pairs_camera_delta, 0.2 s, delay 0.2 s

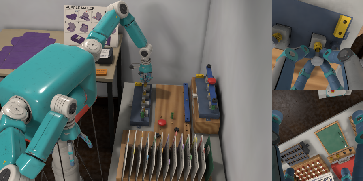R -246 218 1309, 0 78 62, 98 -12 16, 126, tips 0 -73 123, 72 0 123, 0 72 123, -72 0 123. L 58 -68 2156, 0 78 63, -83 -35 44, 14, tips 0 13 122, 14 0 122, 0 -14 123, -13 0 123. Base. Camera 1388, 1 -78 -62

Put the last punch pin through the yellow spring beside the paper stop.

L: position x=+0 y=+5 z=+4 grip=-14 thumb thumb_x=+0 thumb_y=-11 thumb_z=-6 index index_x=-18 index_y=+0 index_z=-10 middle middle_x=+0 middle_y=+18 middle_z=-10 ring ring_x=+19 ring_y=+0 ring_z=-11 | base forward=+0 left=+0 turn_left=+0.0
